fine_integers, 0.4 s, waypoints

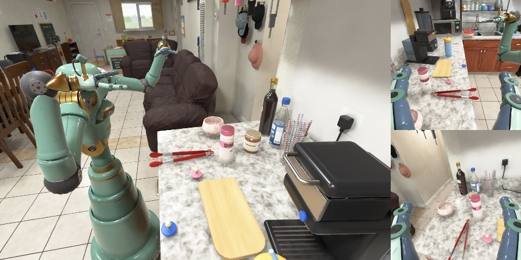R 238 -322 391, 93 37 -7, 36 -92 -17, 83, tips 0 -49 96, 0 49 97. L 382 97 387, 1 -100 -7, -100 -1 -8, 83, tips 0 50 96, 0 -49 97. Camera 344 -861 527, 15 85 -50, 98 -18 -2
23841,-32222,39141,-20505,-2221,-18491,8320,0,-4950,9645,0,4898,9687,38198,9684,38748,12323,-13135,12397,8320,0,4966,9636,0,-4936,9670

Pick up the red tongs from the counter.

24519,-32325,38693,-20614,-2029,-18202,8320,0,-4950,9645,0,4898,9687,38227,9704,38781,12323,-13135,12397,8320,0,4966,9636,0,-4936,9670
